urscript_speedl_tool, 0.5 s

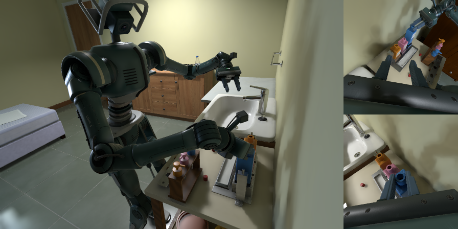R 215 364 486, 69 57 44, 53 0 -84, 23. L 263 261 805, 3 53 -85, -100 1 -3, 42. Base. Camera 546, -3 42 91, 100 8 0

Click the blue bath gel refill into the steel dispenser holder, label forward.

speedl(in_tool([-0.072, 0.000, 0.050, -0.01, 0.02, -0.01]), a=5) # right
rq_move(224) # right
speedl(in_tool([0.000, 0.000, 0.000, 0.00, 0.00, 0.00]), a=5) # left
rq_move(157) # left
set_base([0.000, 0.000, 0.000])
